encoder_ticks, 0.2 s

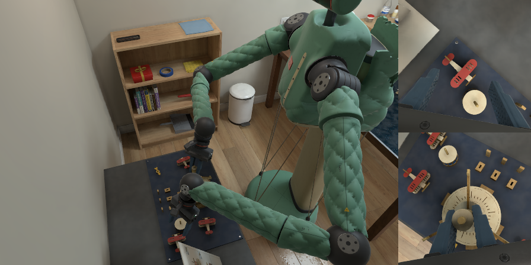R joints 62 5 -82 103 -133 77 34, 608 334 176, 24 42 -88, 87 -50 0, 23. L joints 26 73 -41 114 -135 80 84, 672 567 130, 30 30 -91, 71 -70 0, 71. Torso joints 798. Camera 564 1054 1136, 2 -71 -71, -100 1 -3
2749,2104,1113,3224,533,2918,2435,23,2345,2878,1581,3347,508,2961,3003,71,798

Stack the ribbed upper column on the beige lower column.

2744,2105,1109,3218,529,2911,2433,1,2345,2877,1581,3346,509,2961,3002,71,797
